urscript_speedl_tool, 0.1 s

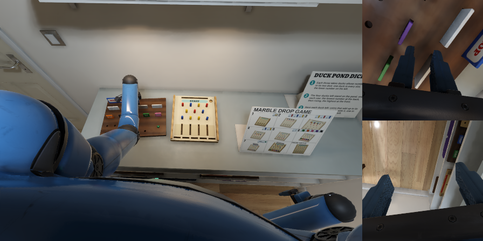R 479 749 -3, 0 100 0, -31 0 95, 94. L -302 789 559, -16 99 0, -42 -7 90, 26. Base. Camera 876, 0 87 50, 100 0 0

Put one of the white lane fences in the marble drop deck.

speedl(in_tool([0.000, 0.000, 0.000, 0.00, 0.00, 0.00]), a=5) # right
rq_move(0) # right
speedl(in_tool([0.203, 0.117, 0.054, -0.09, 0.01, 0.58]), a=5) # left
rq_move(183) # left
set_base([0.000, 0.000, 0.00])
